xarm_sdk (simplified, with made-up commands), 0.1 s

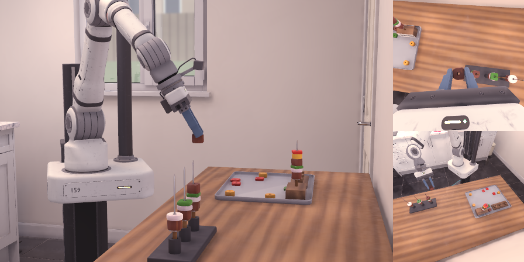R 594 252 255, 13 48 -87, 96 -28 -1, 29. Base. Camera 1973 -102 432, -96 25 -12, 25 97 0
arm.set_servo_cartesian([594.0, 252.1, 255.4, -179.2, -29.5, 73.4])
arm.set_gripper_position(222)
base.move(0.0, 0.0, 0.0)

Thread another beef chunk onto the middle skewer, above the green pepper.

arm.set_servo_cartesian([638.6, 214.0, 254.1, -179.8, -29.6, 69.2])
arm.set_gripper_position(213)
base.move(0.3, 0.0, 0.0)
